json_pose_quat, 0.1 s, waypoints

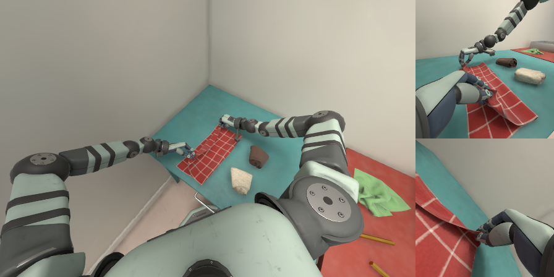R 564 -268 833, 39 25 -89, 74 49 46, 0, tips 13 33 105, 18 41 105, 3 41 105, -11 38 103. L 404 -40 880, -65 -41 -63, -50 87 -5, 0, tips 15 -42 104, 17 -54 105, 3 -43 107, -10 -43 102. Base. Head -20 58. Camera 120 -25 1490, 50 -18 -85, -34 -94 0
{"right": {"position": [0.564, -0.268, 0.833], "rotation": [0.114, 0.463, 0.854, 0.207], "gripper": 0.000, "thumb": [0.013, 0.033, 0.105], "index": [0.018, 0.041, 0.105], "middle": [0.003, 0.041, 0.105], "ring": [-0.011, 0.038, 0.103]}, "left": {"position": [0.404, -0.040, 0.880], "rotation": [0.406, 0.223, -0.876, 0.133], "gripper": 0.000, "thumb": [0.015, -0.042, 0.104], "index": [0.017, -0.054, 0.105], "middle": [0.003, -0.043, 0.107], "ring": [-0.010, -0.043, 0.102]}, "base": [0.000, 0.000, 0.000], "head": [-0.349, 1.012]}

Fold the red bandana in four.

{"right": {"position": [0.553, -0.270, 0.858], "rotation": [0.048, 0.481, 0.870, 0.091], "thumb": [0.015, 0.053, 0.097], "index": [0.016, 0.029, 0.100], "middle": [0.004, 0.035, 0.103], "ring": [-0.011, 0.039, 0.103]}, "left": {"position": [0.399, -0.041, 0.886], "rotation": [0.416, 0.221, -0.871, 0.139], "gripper": 0.001, "thumb": [0.014, -0.055, 0.097], "index": [0.018, -0.047, 0.103], "middle": [0.004, -0.034, 0.103]}, "head": [-0.366, 1.012]}
